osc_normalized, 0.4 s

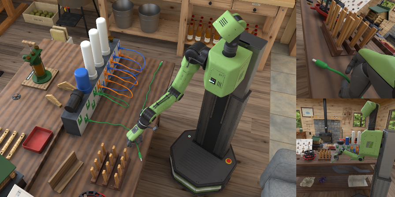R 523 -244 819, 8 7 -99, 93 -37 4, 9, tips 17 28 107, 18 61 108, 6 43 74, -10 40 66. Base. Camera 1197 396 2345, -50 -40 -76, -63 78 0

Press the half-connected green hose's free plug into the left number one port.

[0.000, 0.000, 0.000, 0.000, 0.000, 0.000, 1.00, 0.000, 0.027, 0.000, 0.006, -0.034, 0.000, 0.000, 0.000, 0.000, 0.000, 0.000, 0.000, 0.000, 0.000, 0.000]
